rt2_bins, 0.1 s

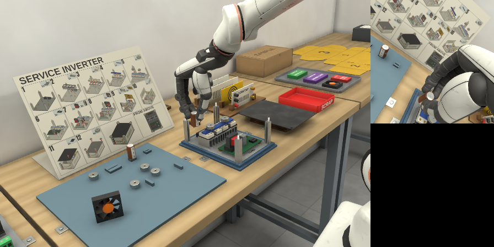R 598 -102 118, 4 0 -100, 99 -11 4, 11, tips 21 47 176, 35 80 178, 9 79 177, -14 60 80, -31 59 72. Base. Camera 9 607 512, 60 -68 -42, -77 -63 -7

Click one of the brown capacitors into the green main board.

0 110 114 128 128 127 130 255 128 128 128 128 128 128 128 128 128 128 129 128 128 128 128 128 128 128
